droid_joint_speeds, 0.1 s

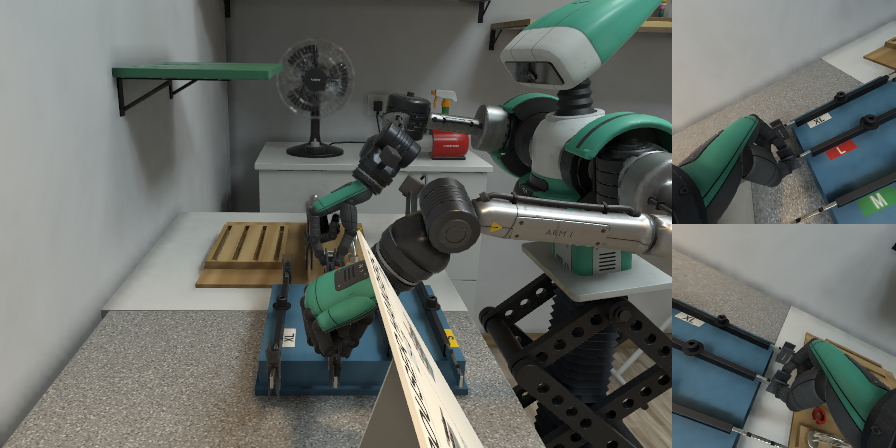R joints 107 2 -93 86 59 -75 98, 521 178 82, 4 24 -97, 100 -6 2, 0, tips 16 36 124, 16 57 125, 7 45 64, -10 42 57, -22 42 52. L joints 88 88 -74 88 104 -58 1, 524 475 84, 0 -26 -97, -100 1 -1, 0, tips 15 -36 124, 17 -57 125, 7 -45 64, -10 -42 57, -22 -41 52. Torso joints 220. Base. Camera 552 1062 421, -4 -95 -30, -100 4 2

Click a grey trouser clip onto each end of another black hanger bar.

[-0.04, 0.02, -0.08, 0.03, -0.05, 0.10, 0.09, 1.00, 0.000, 0.000, 0.000, 0.000, 0.000, 0.000, 0.000, -0.001, -0.011, 0.000, 0.000, 0.000, 0.000, 0.000, 0.000, -0.06, 0.01, -0.04, 0.01, 0.02, 0.10, -0.03, 1.00, 0.000, 0.000, 0.000, 0.010, 0.003, -0.007, 0.000, 0.000, -0.011, 0.001, -0.005, -0.010, -0.005, -0.011, -0.011, -0.002, 0.000, 0.000, 0.00]
